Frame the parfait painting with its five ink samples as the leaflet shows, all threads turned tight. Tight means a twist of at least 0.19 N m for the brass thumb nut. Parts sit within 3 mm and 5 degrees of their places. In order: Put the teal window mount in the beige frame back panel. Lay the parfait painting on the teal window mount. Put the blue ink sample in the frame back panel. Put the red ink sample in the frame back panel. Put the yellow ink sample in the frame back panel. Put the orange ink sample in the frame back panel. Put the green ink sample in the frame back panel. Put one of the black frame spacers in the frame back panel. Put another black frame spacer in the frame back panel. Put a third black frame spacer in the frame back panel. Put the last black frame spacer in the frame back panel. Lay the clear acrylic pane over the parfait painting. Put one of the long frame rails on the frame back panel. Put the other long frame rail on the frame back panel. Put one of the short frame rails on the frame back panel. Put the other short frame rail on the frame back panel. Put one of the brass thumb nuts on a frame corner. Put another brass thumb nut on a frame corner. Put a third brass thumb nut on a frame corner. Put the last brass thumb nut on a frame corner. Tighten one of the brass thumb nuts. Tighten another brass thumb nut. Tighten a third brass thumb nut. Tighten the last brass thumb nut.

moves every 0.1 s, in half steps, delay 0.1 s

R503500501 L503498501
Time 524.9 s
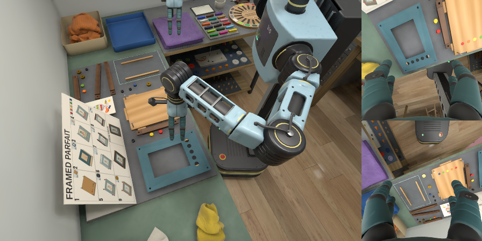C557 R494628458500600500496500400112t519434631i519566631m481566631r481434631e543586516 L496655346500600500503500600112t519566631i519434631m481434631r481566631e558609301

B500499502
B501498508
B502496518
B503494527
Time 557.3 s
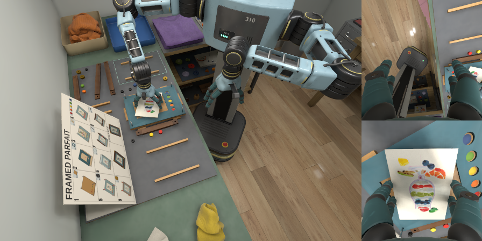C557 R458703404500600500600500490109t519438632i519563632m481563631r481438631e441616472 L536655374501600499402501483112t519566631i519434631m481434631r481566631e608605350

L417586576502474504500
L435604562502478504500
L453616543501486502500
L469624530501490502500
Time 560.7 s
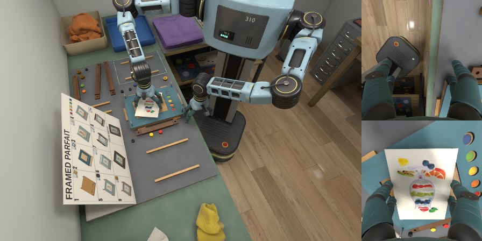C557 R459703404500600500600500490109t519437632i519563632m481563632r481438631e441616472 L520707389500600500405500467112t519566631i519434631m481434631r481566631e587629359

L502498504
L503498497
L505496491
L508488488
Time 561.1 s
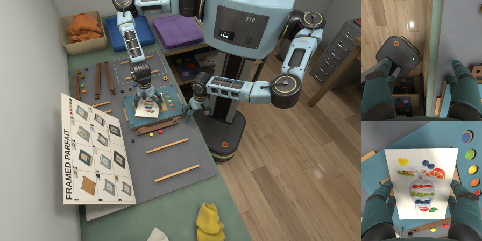C557 R459703404500600500600500490109t519437632i519563632m481563632r481438631e441616472 L520707390500600500405500467112t519566631i519434631m481434631r481566631e587629358

L508478488
L506466489
L505460491
L503466497
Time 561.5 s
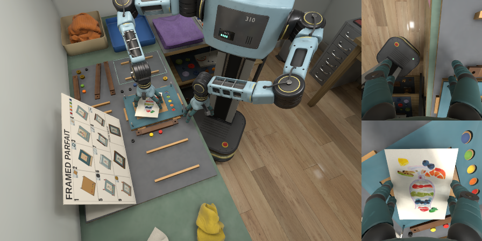C557 R459703404500600500600500490109t519437632i519563632m481563632r481438631e441616472 L521704388499600500405500467112t519566631i519434631m481434631r481566631e588627357

L504476498
hold
hold
hold
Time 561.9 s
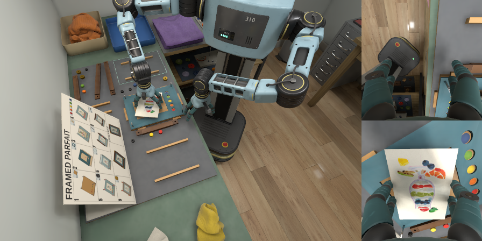C557 R459703404500600500600500490109t519437632i519563632m481563632r481438631e441616472 L521699387500600500405500467112t519566631i519434631m481434631r481566631e589625356

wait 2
R504508498
R506516498
R506516498
R504510500500502500500
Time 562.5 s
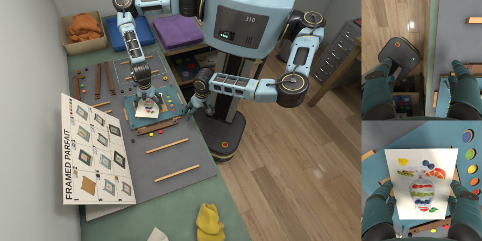C557 R459704404500600500600500490109t519437632i519563632m481563632r481438631e441617471 L521699387500600500405500467112t519566631i519434631m481434631r481566631e589625356

hold
hold
hold
Rt500511503i500482504m500482504r500515503
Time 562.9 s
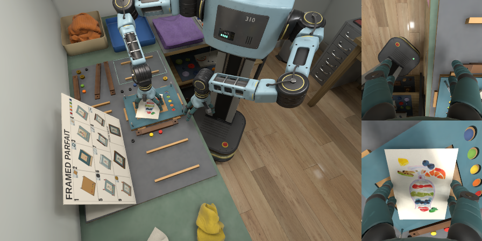C557 R459705404500600500599500489110t519437631i519563632m481563632r481437631e441617471 L521699387500600500405500467112t519566631i519434631m481434631r481566631e589625356

Rt500504501i500494502m500494502r500505501
Rt500499500i500501500m500501500r500499500
Rt500497499i500503499m500503499r500497500
Rt500497499i500503499m500503499r500497500
hold
Rr500498500
Rt500499500i500502500
Ri500502499m500501499r500499499
